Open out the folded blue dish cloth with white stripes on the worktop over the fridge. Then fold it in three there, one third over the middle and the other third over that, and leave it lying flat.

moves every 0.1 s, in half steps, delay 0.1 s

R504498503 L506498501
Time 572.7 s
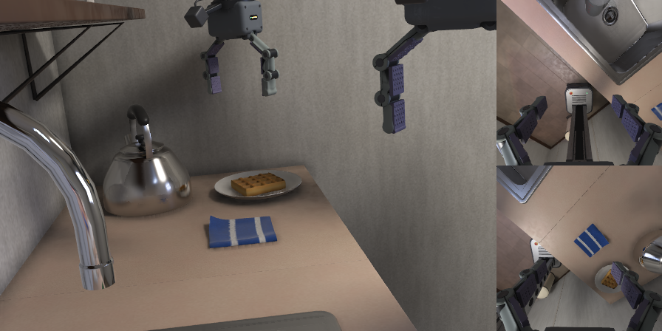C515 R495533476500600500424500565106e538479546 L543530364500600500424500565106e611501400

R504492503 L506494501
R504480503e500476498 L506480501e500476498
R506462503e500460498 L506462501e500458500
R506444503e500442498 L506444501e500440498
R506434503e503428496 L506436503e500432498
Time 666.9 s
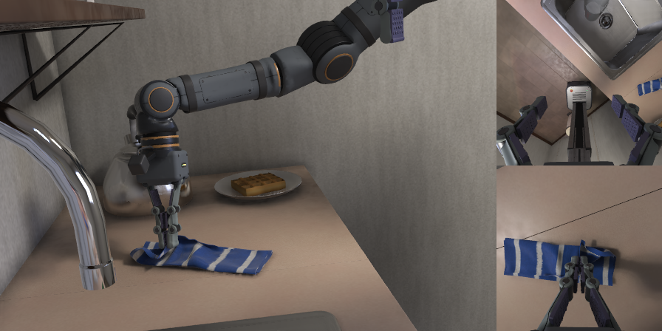C515 R460589468499598478404506527001e536521508 L542510364500600500424500565106e611481400

hold
hold
hold
R502494504500518498500
R501492508499538494500
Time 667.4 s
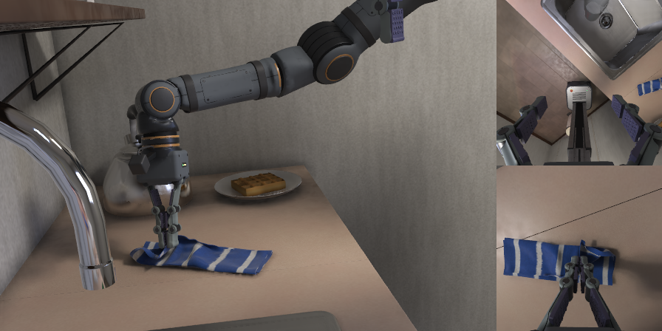C515 R460589468499598478405505529001e537521508 L542510364500600500424500565106e611481400

R501490510501552492500
R501490512501556492500
R501490510501556492500
R501490512499556492500
R499490512499554492500
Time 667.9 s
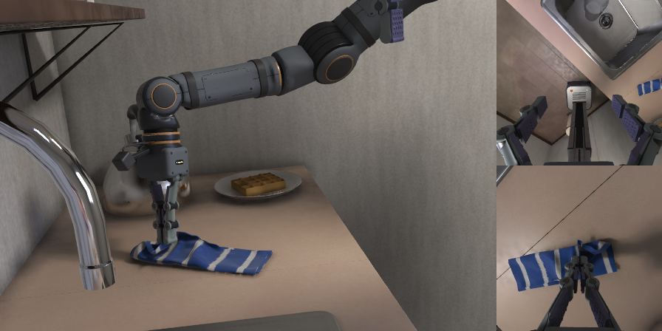C515 R459588470496598480425511565001e537521511 L542510364500600500424500565106e611481400

R500490514499554492500
R498490516499554490500
R496492519499556490500
R496496519499556490500
R496498519499556490500
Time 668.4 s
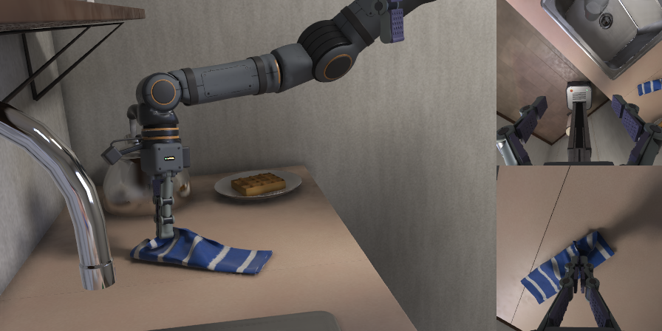C515 R457587473495598481459515590001e537521513 L542510364500600500424500565106e611481400

R496502519497554490500
R496506519497554490500
R498512518497554490500
R498516518499554494500
R500524516502554500500
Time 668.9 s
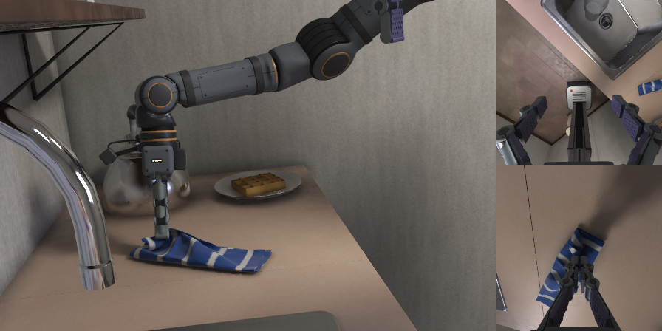C515 R456589477494598481500519598001e536520513 L542510364500600500424500565106e611481400

R502528514507550505512
R506518513509536505500
R508506513508518503500
R507498511512506499500
R505498507518502496500
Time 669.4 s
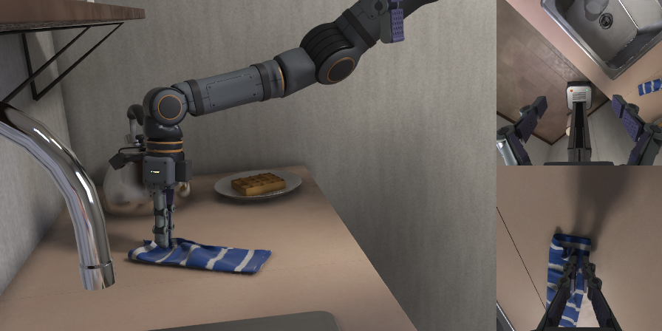C515 R456593480489599489523513596014e538522514 L542510364500600500424500565106e611481400

R505500507522500495500
R507500511524500495500
R510500513520500496500
R510496515514502496500
R508492515
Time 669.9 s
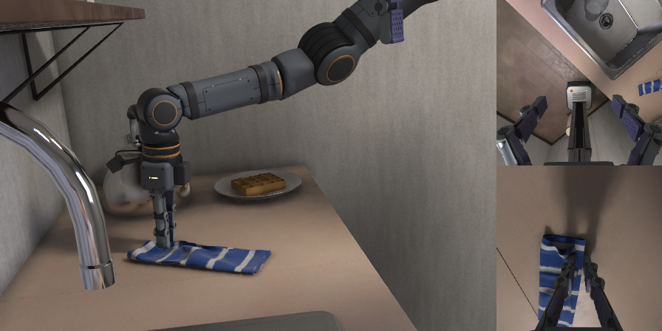C515 R456594482493600504524498597014e537522507 L542510364500600500424500565106e611481400

R508488515504500500500
R508472513
R507456509
R507458505
hold
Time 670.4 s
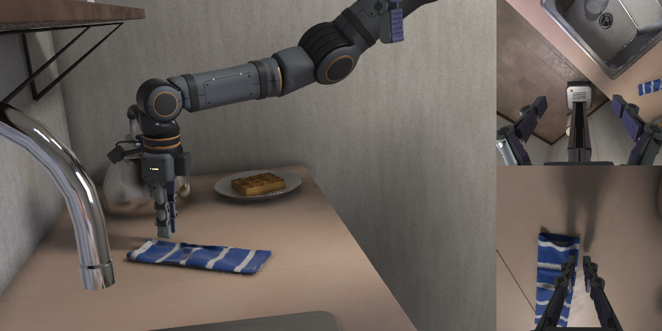C515 R457588485493600506524496597014e537521511 L542510364500600500424500565106e611481400

hold
hold
hold
R523500473500500500504
R544502446498500498500
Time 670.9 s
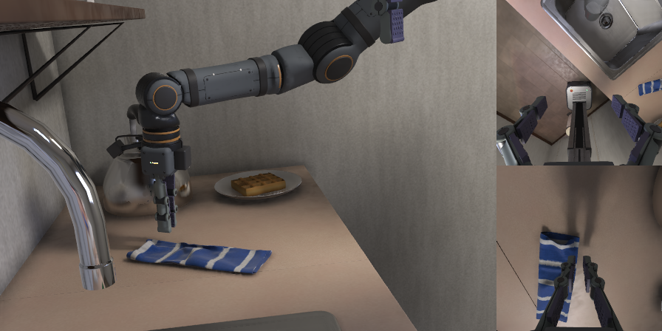C515 R458587484493600506524496597014e537522512 L542510364500600500424500565106e611481400

R561502424493500495500
R563502422491500489500
R553506435491500489500
R540510449493500491500
R526510469
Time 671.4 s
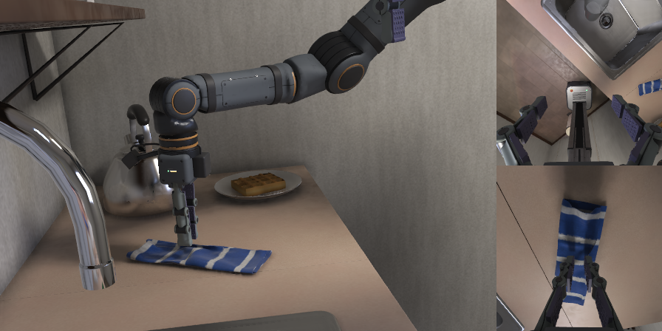C515 R469589469499600501524500597018e541527508 L543510364500600500424500565106e611481400

R516506484
R509502495
hold
hold
hold
hold
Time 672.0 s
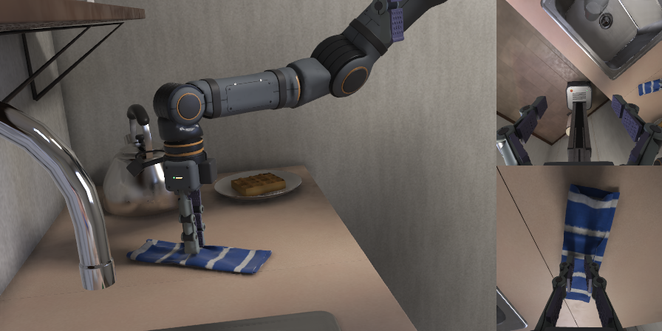C515 R471591467500600500524500597018e542528507 L542510364500600500424500565106e611481400

R502500500
R504506500
R504510502
R504512502
R504510502
R504510502
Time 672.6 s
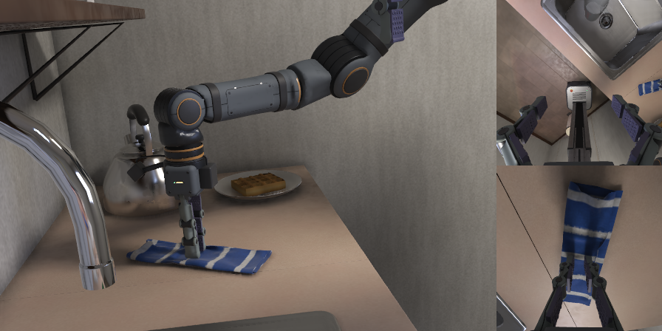C515 R471593467500600500524500597018e542528506 L542510364500600500424500565106e611481400

R504510502
R502510502
R502510500
R504496502
hold
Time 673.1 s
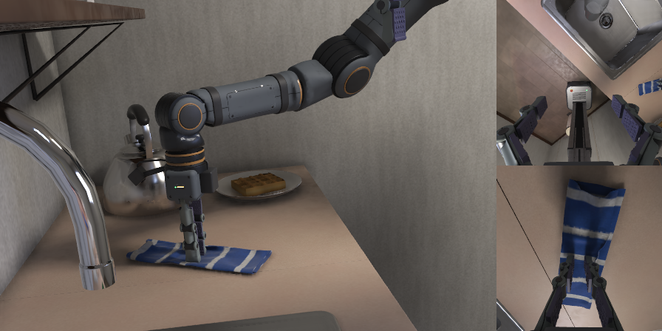C515 R471594467499600500524500597018e542528506 L543510364500600500424500565106e611481400

hold
R502498500
hold
hold
R504500500
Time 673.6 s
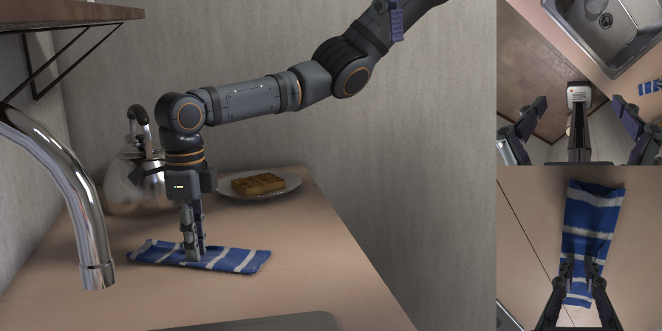C515 R471594467500600500524500597018e542528506 L542510364500600500424500565106e611481400

R502502504
R501502524
R500502548
R498502569
R498500571
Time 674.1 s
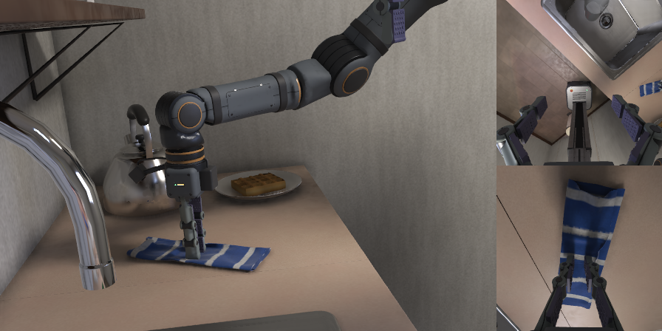C515 R470594472499600500524501597017e542528511 L543510364500600500424500565106e611481400

R500494552
R503484528
R503468510
R504458500
R504464500
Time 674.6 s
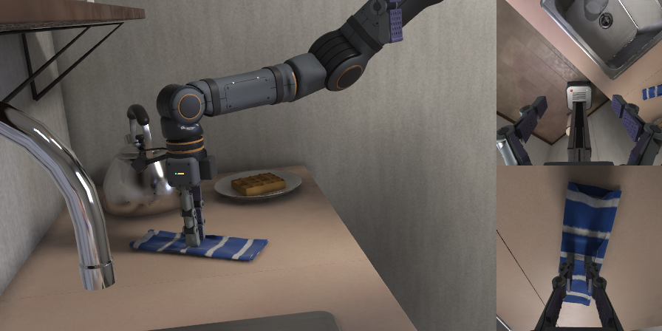C515 R470590479499600500524500597018e542526518 L542510364500600500424500565106e611481400

hold
hold
hold
hold
R514472502500500500520
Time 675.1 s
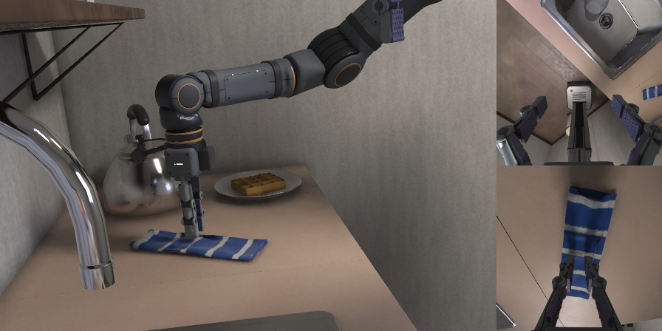C515 R470588479500600500524500597018e542525519 L542510364500600500424500565106e611481400

R527448505500500500539
R543428509502500496500
R558426513501500490540
R570426516502500482540
R583428516503500477540
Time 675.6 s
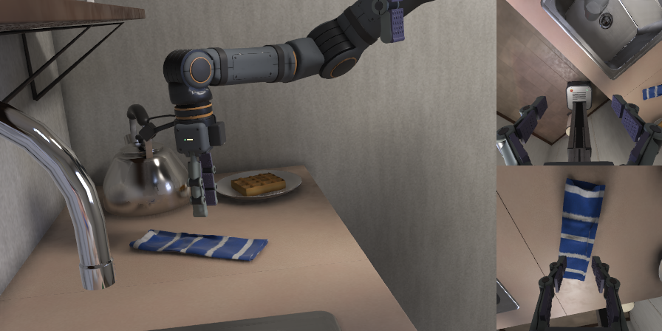C515 R479575481504600501524499597060e542520530 L543510364500600500424500565106e611481400

R595432517505500471531
R603438518508500469526
R597446519510500469500
R587456518509500473500
R562470515508500479500
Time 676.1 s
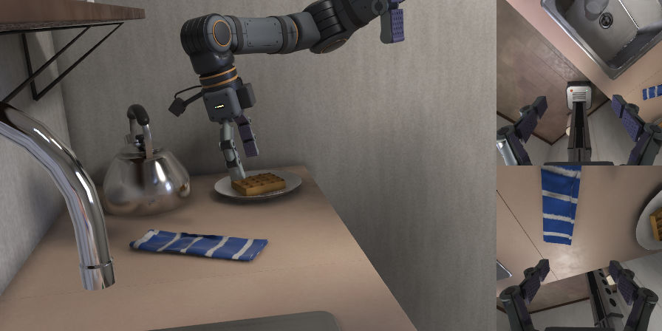C515 R498563484523597506523488597100e540509541 L543510364500600500424500565106e611481400

R539480509504500485500
R521490506
R510494503
hold
hold
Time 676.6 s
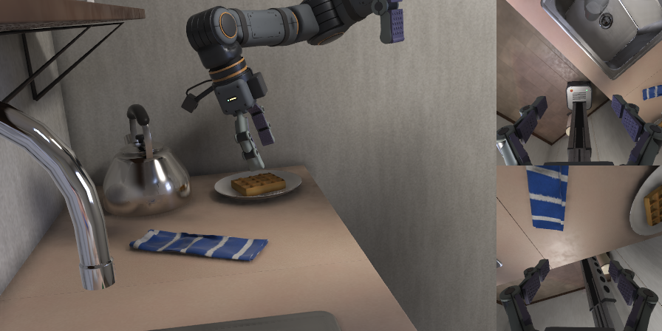C515 R503561485530595508522485596100e540507542 L542510364500600500424500565106e611481400

hold
hold
hold
hold
hold
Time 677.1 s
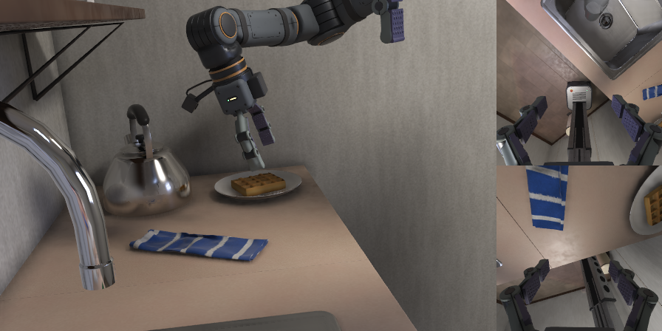C515 R503561485530595508522485596100e540507542 L542510364500600500424500565106e611481400

hold
hold
hold
hold
hold
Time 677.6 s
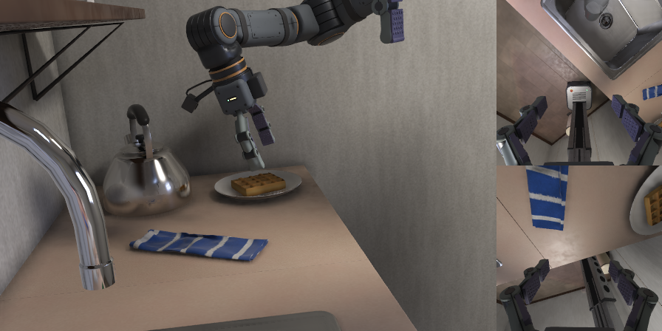C515 R503561485530595508522485596100e540507542 L542510364500600500424500565106e611481400

done
